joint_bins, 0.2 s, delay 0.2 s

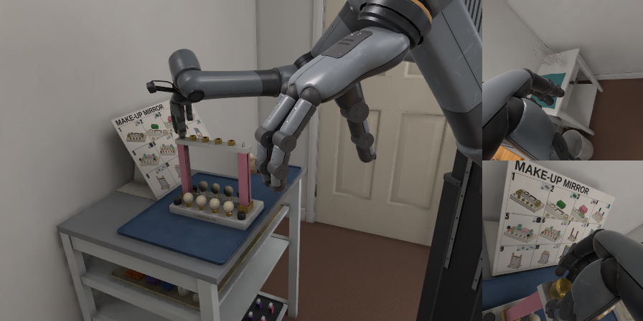R joints 13 35 -10 87 0 -100 95, 532 -488 1034, 0 0 -100, 1 -100 0, 32, tips 17 23 124, 26 71 124, 6 71 125, -13 40 67. L joints 5 1 -12 140 -7 -109 10, 455 204 1197, 0 0 -100, -100 0 0, 96, tips 17 13 122, 29 -106 123, 6 -107 125, -18 -107 121. Torso joints 868. Camera 627 521 1346, -24 -89 -38, -96 28 -4

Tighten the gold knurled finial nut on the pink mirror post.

104 153 136 143 171 186 57 84 128 128 128 128 128 128 128 128 128 128 128 128 128 128 128 128 128 128 128 255 128 128 128 128 128 128 128 128 128 128 128 128 128
